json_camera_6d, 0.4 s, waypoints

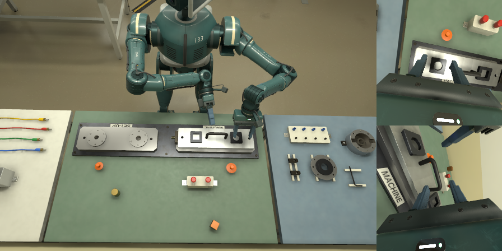R 108 -15 1069, 19 98 1, -2 1 -100, 50. L 238 40 1029, -6 76 65, -100 -4 -4, 58. Base. Camera 1099, 3 -43 -90
{"right": {"position": [0.108, -0.015, 1.069], "rotation": [0.982, -0.190, -0.017, -0.015, 0.009, -1.000], "gripper": 0.050}, "left": {"position": [0.238, 0.040, 1.029], "rotation": [-0.002, 0.652, -0.758, -0.998, -0.045, -0.036], "gripper": 0.058}, "base": [0.000, 0.000, 0.000]}

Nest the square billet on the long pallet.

{"right": {"position": [0.018, -0.039, 1.067], "rotation": [0.947, -0.006, -0.320, -0.318, 0.100, -0.943], "gripper": 0.058}, "left": {"position": [0.143, 0.128, 1.005], "rotation": [-0.327, 0.524, -0.787, -0.918, -0.375, 0.131], "gripper": 0.058}, "base": [0.000, 0.000, 0.000]}
